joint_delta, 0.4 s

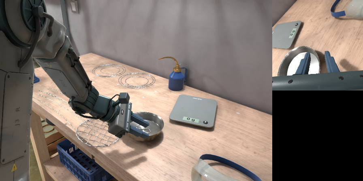R joints -30 19 1 127 98 -48 159, 529 87 75, 62 -49 -61, -76 -58 -31, 34. Torso joints 462. Camera 62 -287 527, 67 58 -46, 65 -76 -1

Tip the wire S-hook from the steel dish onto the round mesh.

R498512500498493500514500
